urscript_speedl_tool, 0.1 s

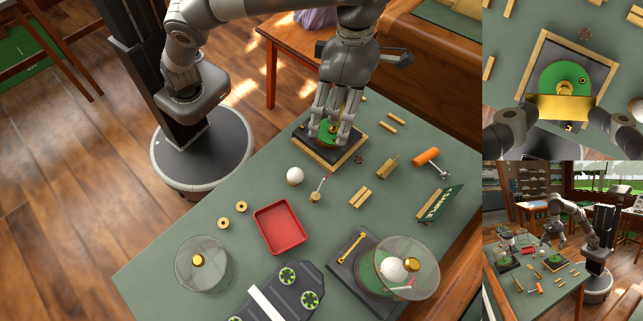R 186 485 401, 10 99 -1, -44 4 -90, 49, tips 0 -36 176, 30 96 176, 0 36 178, -30 94 176. Base. Camera 1501, -7 88 48, 100 8 0

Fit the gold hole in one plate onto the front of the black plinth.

speedl(in_tool([0.008, 0.006, 0.033, -0.13, -0.18, 1.01]), a=5)
rq_move(199)
set_thumb([0.000, 0.000, 0.000])
set_index([0.000, 0.000, 0.000])
set_middle([0.000, 0.000, 0.000])
set_ring([0.000, 0.000, 0.000])
set_base([0.000, 0.000, 0.00])
